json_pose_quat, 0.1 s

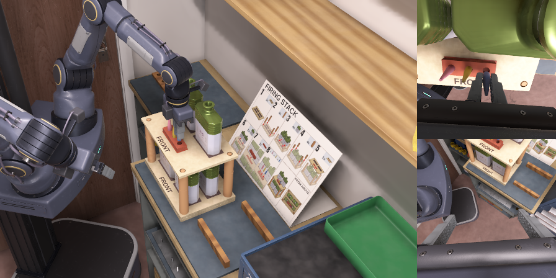R 349 -340 440, 10 54 -84, 98 -18 0, 110. L 483 -3 280, 0 0 -100, 63 -78 1, 13. Base. Camera 789 -1114 1300, -14 73 -67, 98 20 1
{"right": {"position": [0.349, -0.340, 0.440], "rotation": [0.180, -0.737, -0.613, -0.220], "gripper": 0.110}, "left": {"position": [0.483, -0.003, 0.280], "rotation": [0.003, 0.943, 0.334, 0.001], "gripper": 0.013}, "base": [0.000, 0.000, 0.000]}

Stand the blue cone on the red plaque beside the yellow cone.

{"right": {"position": [0.350, -0.341, 0.439], "rotation": [0.180, -0.738, -0.612, -0.220]}, "left": {"position": [0.483, -0.002, 0.280], "rotation": [0.004, 0.943, 0.334, 0.001], "gripper": 0.010}}
